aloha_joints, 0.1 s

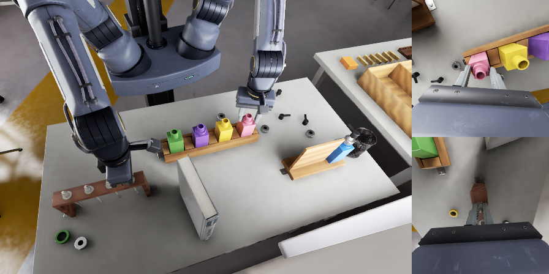R joints -3 40 -12 86 -15 53 -76, 530 -269 130, 0 0 -100, 98 -20 0, 11. L joints -14 40 -8 100 -21 46 -8, 475 153 112, 0 0 -100, -52 -86 0, 45. Torso joints 539. Base. Camera 826 -215 693, -48 28 -83, 44 90 5
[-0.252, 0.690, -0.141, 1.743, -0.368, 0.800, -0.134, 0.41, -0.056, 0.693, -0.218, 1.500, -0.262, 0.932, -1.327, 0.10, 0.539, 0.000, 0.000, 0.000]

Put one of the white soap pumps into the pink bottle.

[-0.251, 0.690, -0.141, 1.744, -0.368, 0.799, -0.135, 0.45, -0.056, 0.693, -0.218, 1.500, -0.262, 0.932, -1.326, 0.06, 0.539, 0.000, 0.000, 0.000]
